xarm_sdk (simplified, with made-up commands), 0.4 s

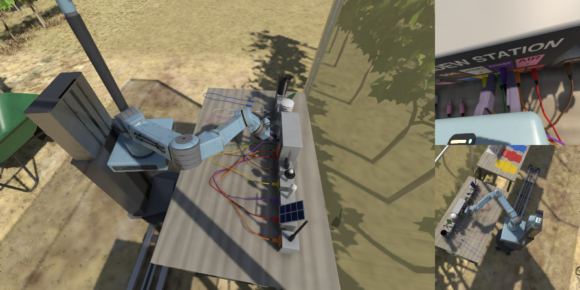R 720 -51 107, 76 -13 -64, -17 -99 1, 19. Camera 492 -643 812, -4 63 -77, 100 0 -6
arm.set_servo_cartesian([720.4, -50.8, 106.8, 179.5, -50.1, -9.4])
arm.set_gripper_position(226)

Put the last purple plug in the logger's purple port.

arm.set_servo_cartesian([715.6, -50.2, 110.3, 179.5, -50.0, -9.4])
arm.set_gripper_position(225)
